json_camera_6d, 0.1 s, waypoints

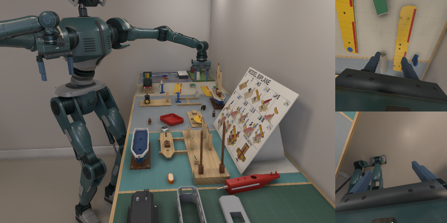R -435 -146 1101, 2 94 34, -60 29 -75, 110. L 213 -202 1758, 1 94 34, 99 3 -11, 58. Base. Camera 500, -2 -94 -34
{"right": {"position": [-0.435, -0.146, 1.101], "rotation": [0.803, 0.189, -0.565, -0.596, 0.286, -0.750], "gripper": 0.110}, "left": {"position": [0.213, -0.202, 1.758], "rotation": [0.111, -0.337, 0.935, 0.994, 0.029, -0.108], "gripper": 0.058}, "base": [0.000, 0.000, 0.000]}

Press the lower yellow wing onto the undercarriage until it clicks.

{"right": {"position": [-0.435, -0.146, 1.101], "rotation": [0.803, 0.191, -0.565, -0.596, 0.286, -0.750], "gripper": 0.110}, "left": {"position": [0.245, -0.178, 1.788], "rotation": [-0.019, -0.341, 0.940, 1.000, -0.022, 0.012], "gripper": 0.058}, "base": [0.000, 0.000, 0.000]}
